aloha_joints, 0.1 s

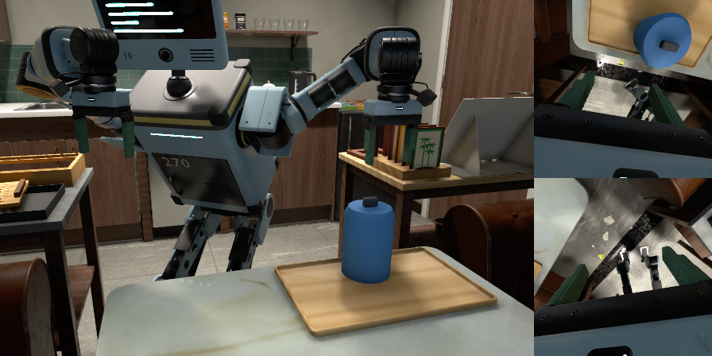R joints 152 5 -88 77 -65 99 -105, 494 30 253, 0 0 -100, 0 -100 0, 110. L joints 72 134 -37 106 125 -87 25, 276 590 236, 0 0 -100, 59 -80 0, 80. Torso joints 266. Base. Camera 1155 650 429, -90 -35 -27, -36 93 0
[1.256, 2.332, -0.650, 1.857, 2.175, -1.524, 0.439, 0.73, 2.647, 0.093, -1.540, 1.351, -1.141, 1.733, -1.841, 1.00, 0.266, 0.000, 0.000, 0.000]

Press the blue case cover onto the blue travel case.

done
